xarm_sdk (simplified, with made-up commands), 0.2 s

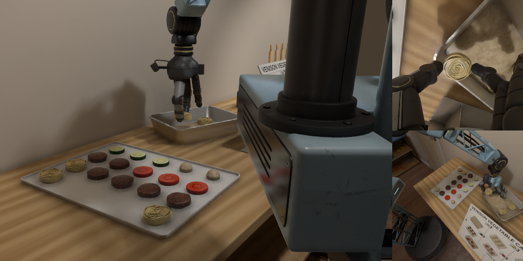R 781 323 102, -2 0 -100, 98 -22 -2, 52, tips 0 -39 176, 30 112 167, 0 36 178, -30 112 167. Camera -340 304 398, 95 -2 -31, -2 -100 2
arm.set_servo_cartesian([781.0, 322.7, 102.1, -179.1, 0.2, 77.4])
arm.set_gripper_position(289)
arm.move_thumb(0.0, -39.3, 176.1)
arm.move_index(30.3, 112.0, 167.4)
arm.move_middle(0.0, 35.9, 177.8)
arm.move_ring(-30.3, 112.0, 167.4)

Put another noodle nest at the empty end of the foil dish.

arm.set_servo_cartesian([808.0, 310.6, 96.0, -179.3, -0.3, 73.3])
arm.set_gripper_position(206)
arm.move_thumb(0.0, -37.4, 175.8)
arm.move_index(30.3, 118.2, 162.6)
arm.move_middle(0.0, 32.2, 177.2)
arm.move_ring(-30.3, 118.2, 162.6)
